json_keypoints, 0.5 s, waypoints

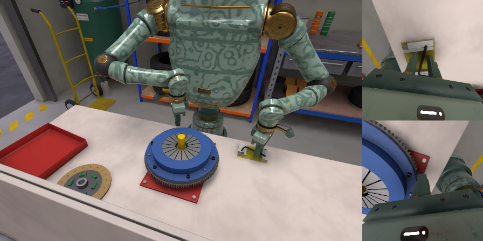R 256 -87 86, 0 0 -100, -86 -51 0, 0. L 258 272 24, 0 1 -100, 94 -35 0, 26. Base. Camera 925 170 642, -75 -27 -60, -33 94 -1
{"right": {"points": [255.6, -87.1, 206.3, 264.3, -81.9, 86.4, 247.1, -92.0, 86.3]}, "left": {"points": [257.8, 271.1, 144.4, 279.3, 264.1, 24.4, 236.3, 280.0, 24.5]}, "base": [0.0, 0.0, 0.000]}

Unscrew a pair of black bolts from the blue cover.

{"right": {"points": [255.7, -87.8, 206.5, 264.4, -81.9, 86.5, 247.1, -92.0, 86.4]}, "left": {"points": [290.7, 245.3, 197.3, 300.7, 243.7, 77.3, 281.3, 248.7, 77.3]}, "base": [0.0, 0.4, -0.001]}
